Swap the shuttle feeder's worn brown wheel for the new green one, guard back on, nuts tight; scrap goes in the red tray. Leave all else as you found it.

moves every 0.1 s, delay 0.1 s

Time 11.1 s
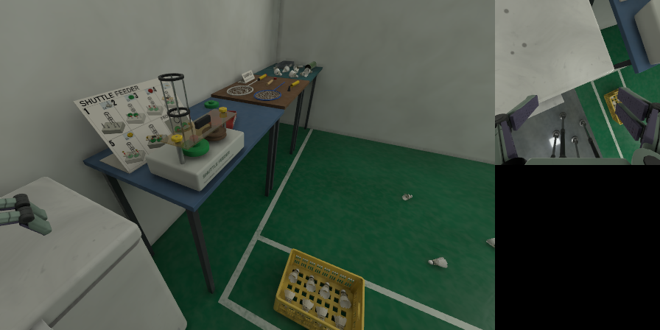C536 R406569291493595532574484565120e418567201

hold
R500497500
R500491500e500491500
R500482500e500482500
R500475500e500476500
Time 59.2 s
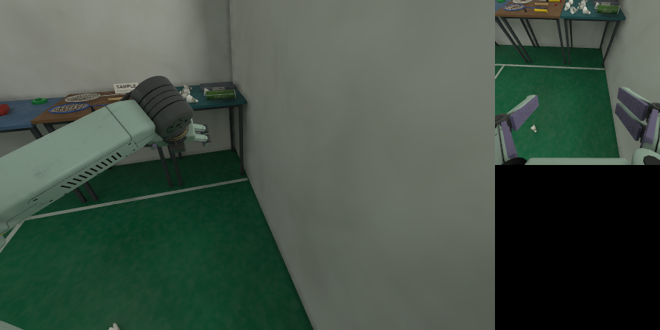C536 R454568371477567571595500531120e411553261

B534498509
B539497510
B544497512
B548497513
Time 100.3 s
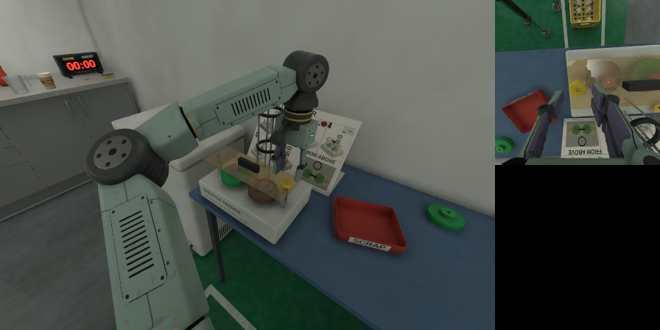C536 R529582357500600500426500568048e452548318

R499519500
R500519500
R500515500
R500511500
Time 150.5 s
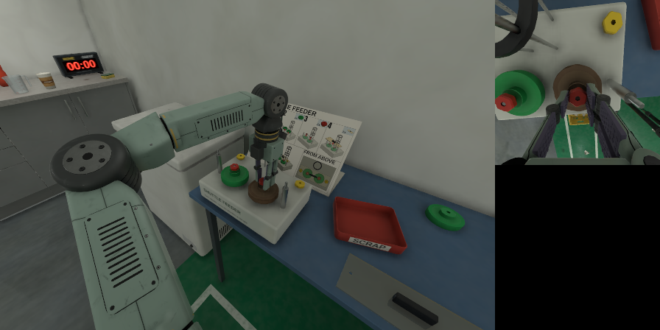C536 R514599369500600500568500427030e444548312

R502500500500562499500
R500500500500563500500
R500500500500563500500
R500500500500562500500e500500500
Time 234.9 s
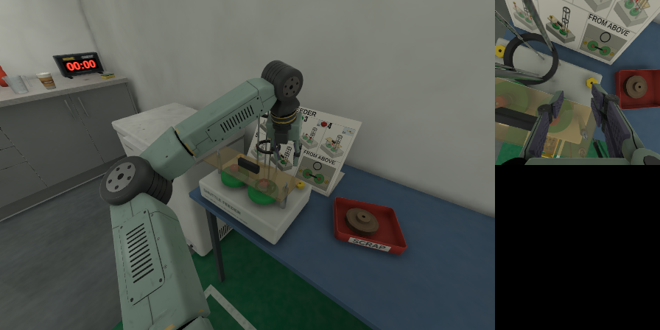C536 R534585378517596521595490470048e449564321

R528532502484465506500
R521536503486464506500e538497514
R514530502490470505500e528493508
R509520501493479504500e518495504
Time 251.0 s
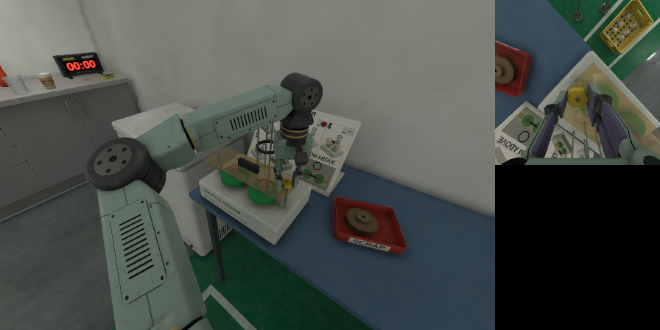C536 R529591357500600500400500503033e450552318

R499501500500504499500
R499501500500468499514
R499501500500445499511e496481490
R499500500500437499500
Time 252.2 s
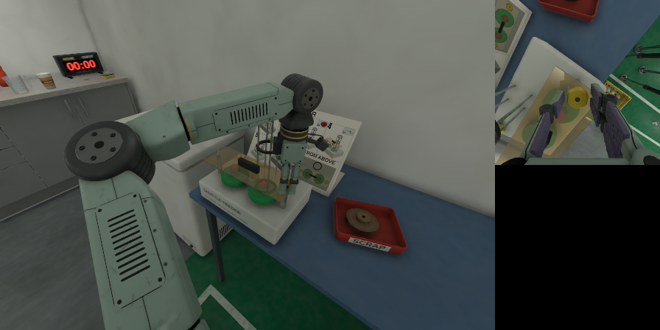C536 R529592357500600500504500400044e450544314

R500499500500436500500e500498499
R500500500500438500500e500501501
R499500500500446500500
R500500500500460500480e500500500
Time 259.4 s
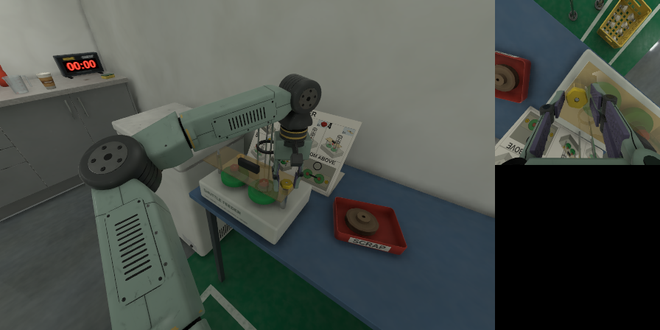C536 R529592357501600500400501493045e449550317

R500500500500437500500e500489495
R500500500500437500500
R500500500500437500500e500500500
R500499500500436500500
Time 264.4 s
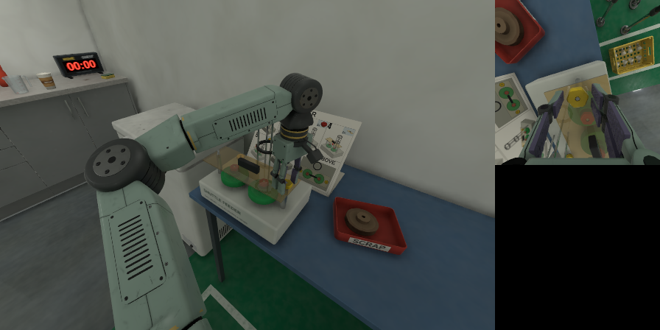C536 R529591357501600501417501445048e449553318

R490477507500485500500
R481471513501474500500
R473469520501463499500
R467470526501454499500
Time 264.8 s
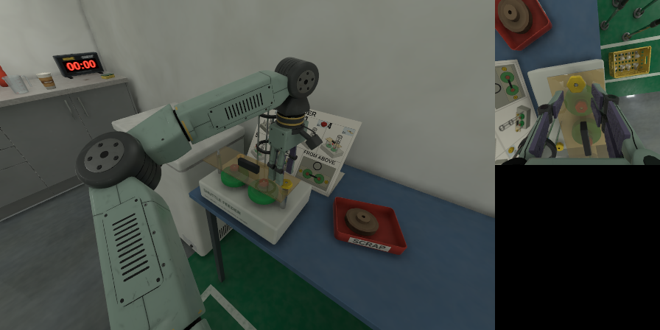C536 R525583360500600501429501429048e449548316

R465473531501450499500
R468477534502449499500
R471480540502448499500
R474483544501448498500
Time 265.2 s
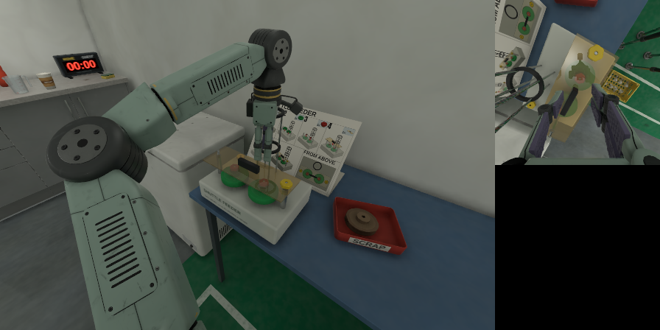C536 R511571372501600503489503401048e448539311

R475484546501448498500
R475485547501448498500
R476487546502448498500
R478492544502448499500
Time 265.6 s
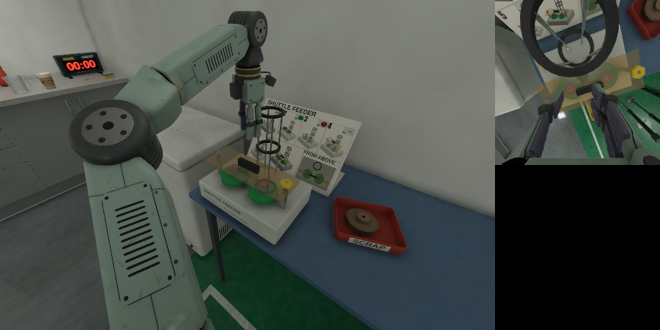C536 R500564390501600504559503419048e458535314

R483502538502448499500
R490515532501448498500
R495529526502447498500
R500537521502449498500
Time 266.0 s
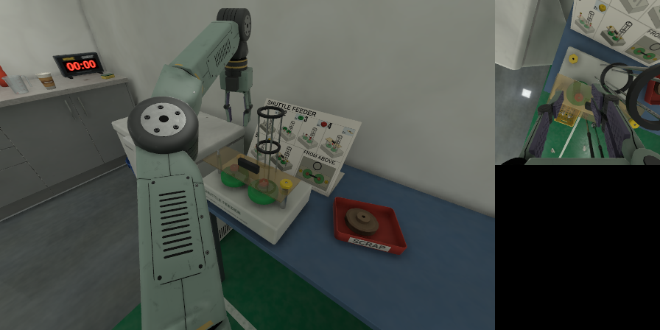C536 R493564405501600505598500481048e471537321

R502541518501449497500
R502543518501448496500
R502543519501448496500
R502543518501448497500
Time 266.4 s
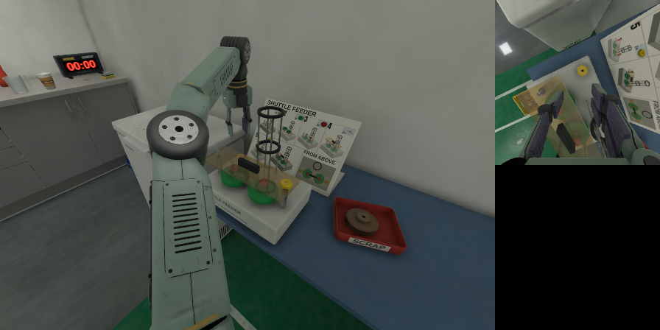C536 R493580413500600507586496552047e472544325

R502540517501450497500
R502534514502457497500
R501527511501466497500
R501517507501478498500
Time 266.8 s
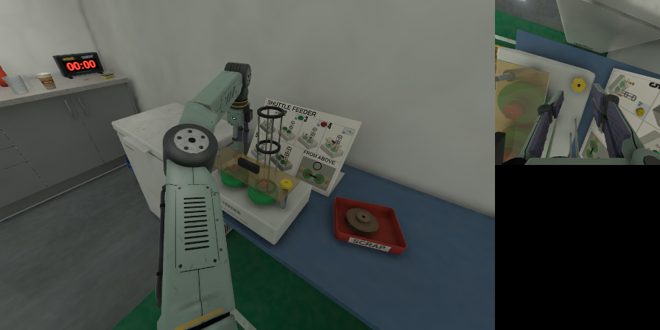C536 R494596420500600508533493594048e474552329

R500508504501489499500
hold
hold
hold
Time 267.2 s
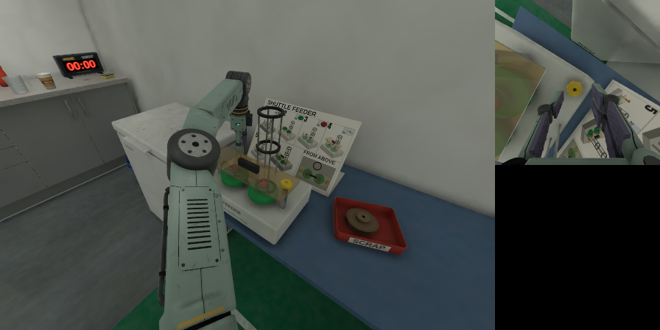C536 R494601422500600509512491599048e475554330

hold
hold
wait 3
R500504500498500500500
R501510499496501500500
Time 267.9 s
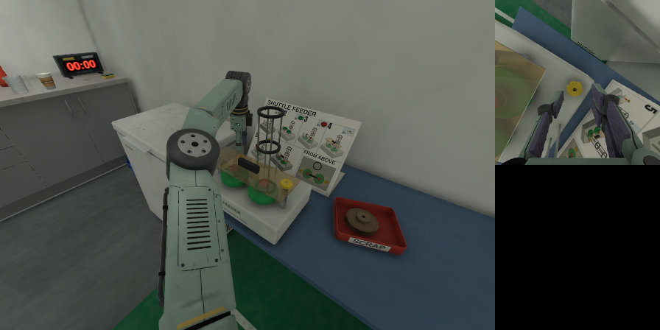C536 R494601422500600509513491599048e475554330

R502517499494501500500
R501521498494501500500
R501522499495500500500
R500519500
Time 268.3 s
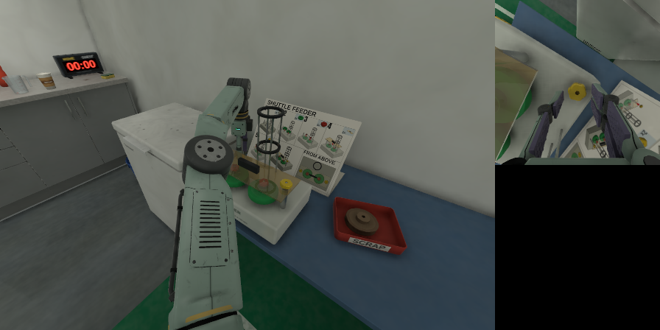C536 R494608422500600501514499599048e481559332

R501512500
R499506500500500500474
R499502500
hold
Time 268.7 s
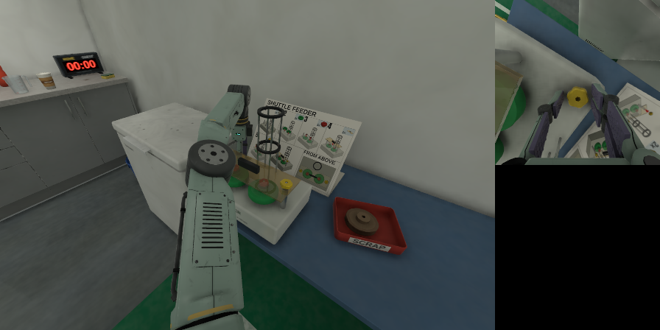C536 R494613422500600499514501599046e482562333

hold
R500500500
hold
hold
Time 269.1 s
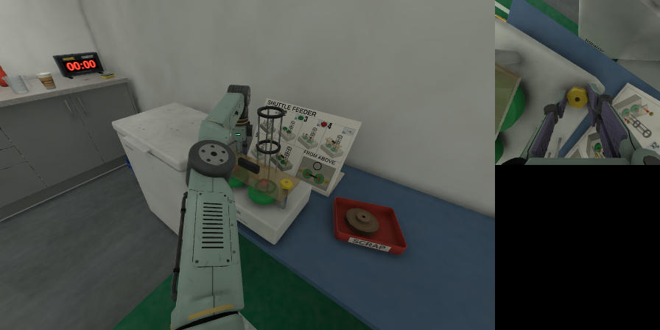C536 R494613422500600499514501599034e482562333

hold
R500499500
R500495500502499500500
R500488499503497500500
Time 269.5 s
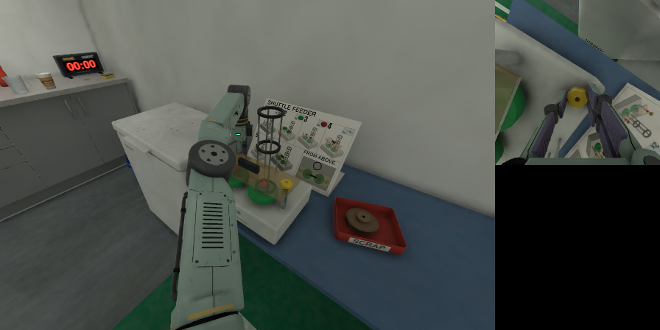C536 R494613422500600500514500599033e482562333

R500476495503488500500
R501465491503478499500
R501457485501466499500
R498455481499459498500
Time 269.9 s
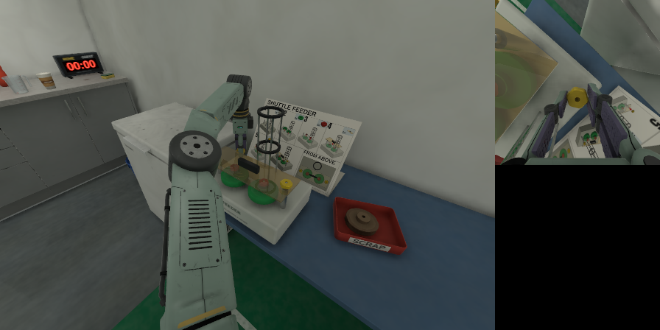C536 R494602419500600505492495600033e475555330

R491457478497459498500
R480464477497466499500
R468474474497474499500
R463485473497483499500e466481477
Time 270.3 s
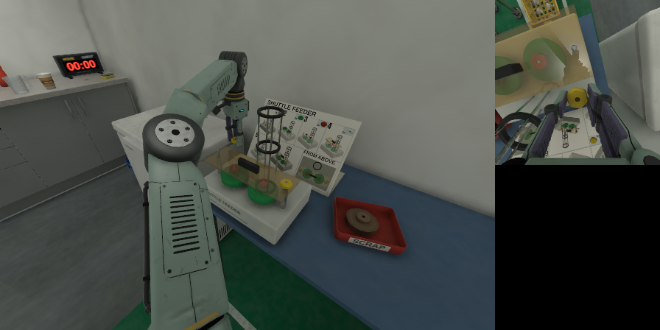C536 R489585410500600502442498581033e469545324

R465496475498489499500
R472503480499493500500
R484508488499497500500
R492508494
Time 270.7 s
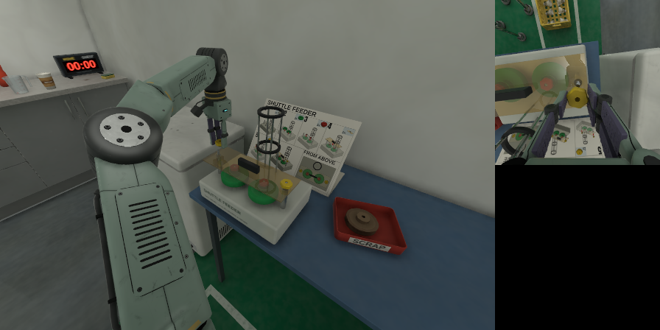C536 R476584401500600501431500572033e455538315

R498506498
hold
hold
hold
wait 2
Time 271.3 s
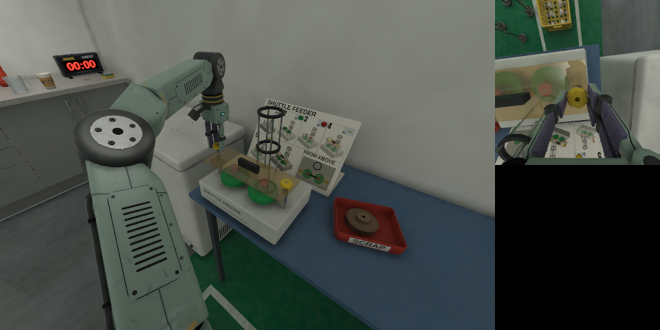C536 R475586400500600500431500572033e453539314

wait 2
R499501501
R499502501
R500504500
R500504500
R499505500
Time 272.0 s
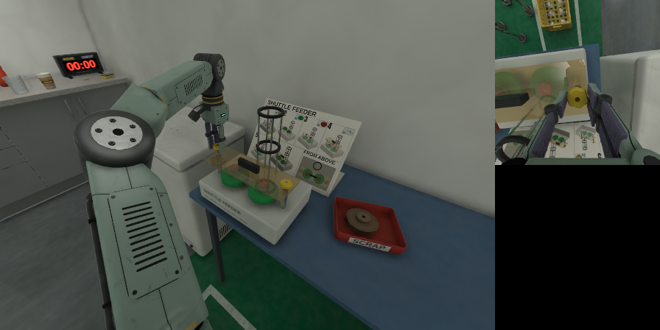C536 R475587400500600500431500572033e453539314

R500505500
R500506500
R500505500
R500505500
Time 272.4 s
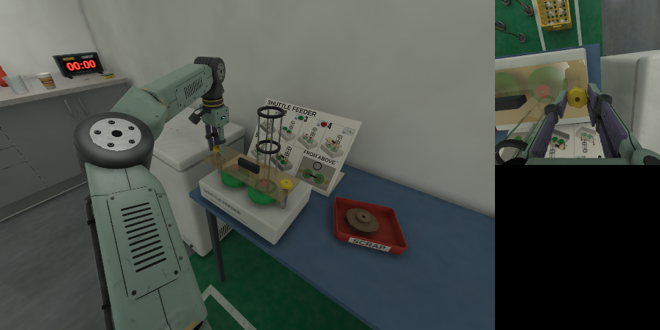C536 R475589400500600500431500572033e452540314

R500504500
R500503500
hold
hold
hold
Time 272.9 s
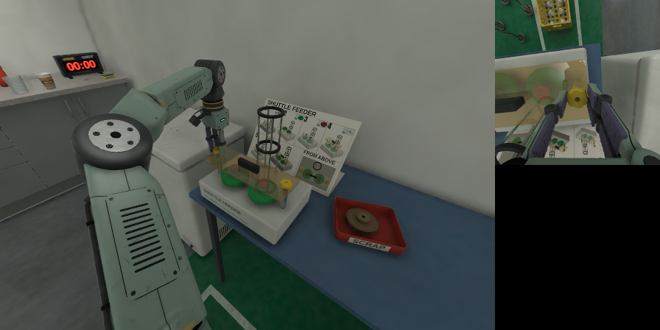C536 R475591400500600500431500572033e452540314

R500501500500521500500
R500501500500544500500
R500501500500558500500
R500501501501562500500
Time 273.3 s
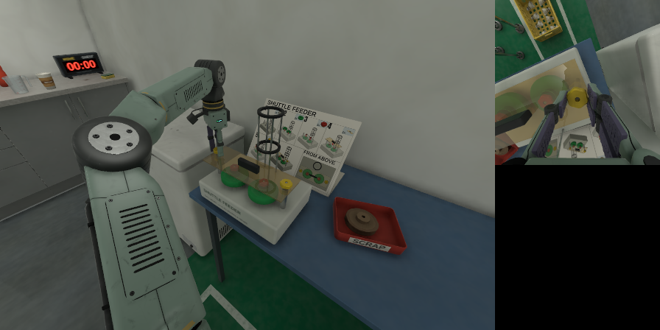C536 R475591400500600500463501593033e451541314

R499501501501563499500
R499501501501563499500
R499501501501561499500
R500501501501562499500
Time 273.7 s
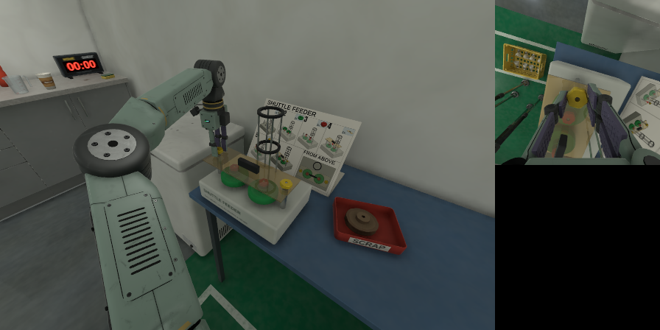C536 R475591400500600499549500587033e450545315

R500501501501562499500
R500501501501563499500
R500501501501563499500
R500502501500563499500
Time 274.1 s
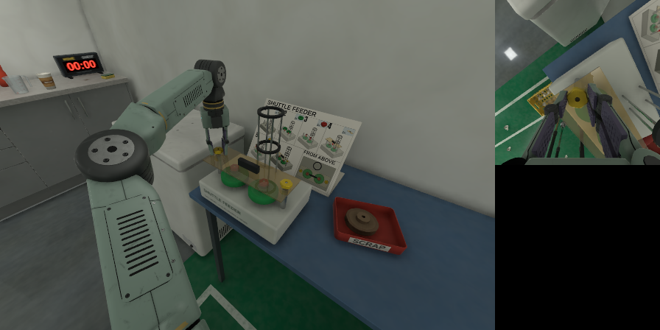C536 R475591400500600499598500518033e449548316

R500502501500562499500
R500502501500563498500
R500502501500563499500
R500502501500564499500
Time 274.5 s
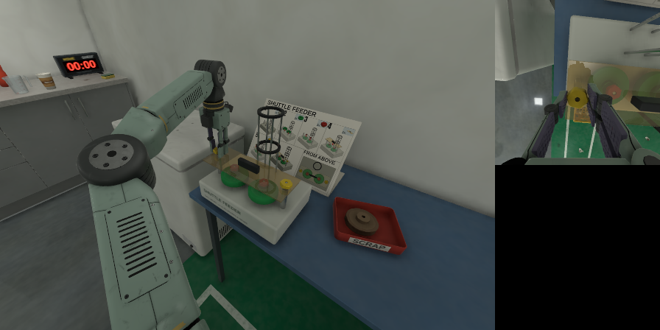C536 R475591400499600500576500436033e448550317

R500502501500563499500
R500502501500563499500
R500502501499562499500
R500502501499563499500
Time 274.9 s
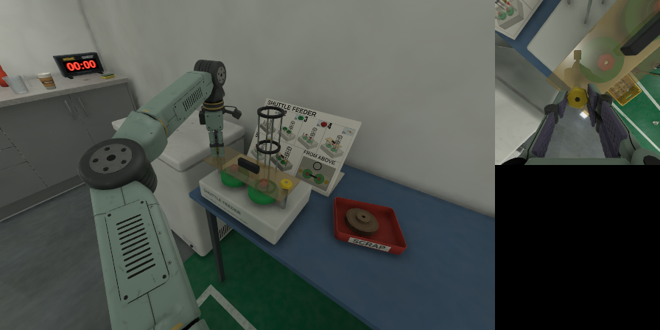C536 R475591400499600500498500400033e448552317

R500502501499563499500
R500502501499561499500
R500502500500554500500
R500502500500544500500
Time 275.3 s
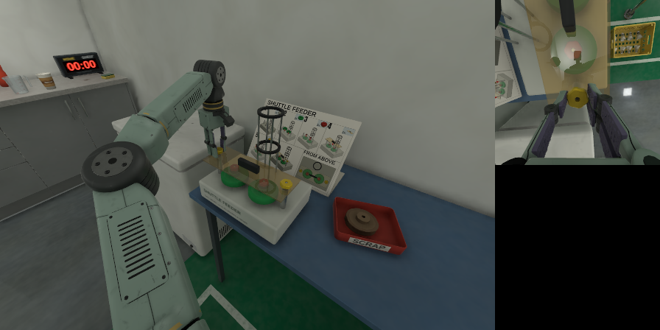C536 R475591400500600500423500436033e448554318

R500502500500526500500
R500502500500510500500
hold
hold
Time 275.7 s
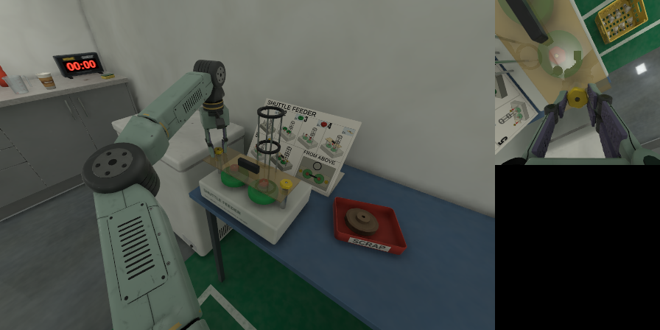C536 R475591400500600500407500464033e448555318

R500500500500500500500
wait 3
R500500500500477500514
R500501500499454500511
R500501500499442500500
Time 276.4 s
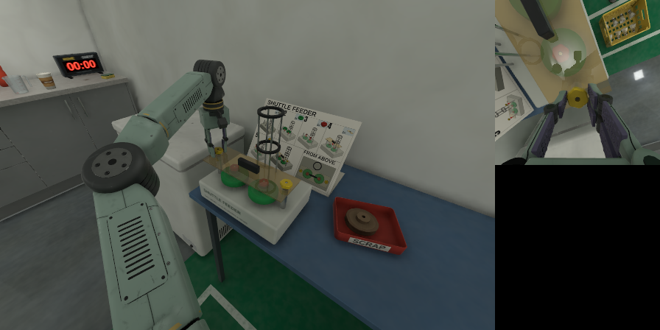C536 R475591400500600500416500446037e448555318

R500501500500440500500
R500500500500438500500
R500500500500437500500
R500500500500437500500
